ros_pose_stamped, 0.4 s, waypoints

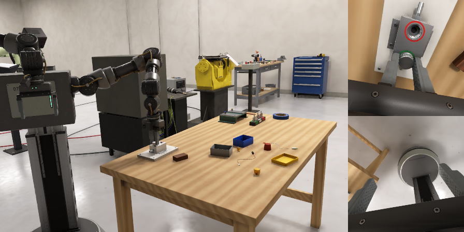R 451 70 316, 0 0 -100, 0 -100 0, 110. L 255 564 72, 0 0 -100, 78 62 0, 24. Base. Camera 1674 270 553, -94 27 -23, 28 96 -4
right_pose: {position: {x: 0.4514, y: 0.0699, z: 0.3161}, orientation: {x: 1.000, y: 0.000, z: 0.000, w: 0.000}}
right_gripper: {position: 0.1100}
left_pose: {position: {x: 0.2545, y: 0.5639, z: 0.0722}, orientation: {x: 0.436, y: 0.900, z: 0.001, w: 0.002}}
left_gripper: {position: 0.0245}
base: {forward: 0.0000, left: 0.0000, turn_left: 0.000}

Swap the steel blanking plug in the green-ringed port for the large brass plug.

right_pose: {position: {x: 0.4514, y: 0.0698, z: 0.3161}, orientation: {x: 1.000, y: 0.000, z: 0.000, w: 0.000}}
left_pose: {position: {x: 0.2539, y: 0.5637, z: 0.0731}, orientation: {x: 0.000, y: 1.000, z: 0.001, w: 0.001}}
left_gripper: {position: 0.0000}
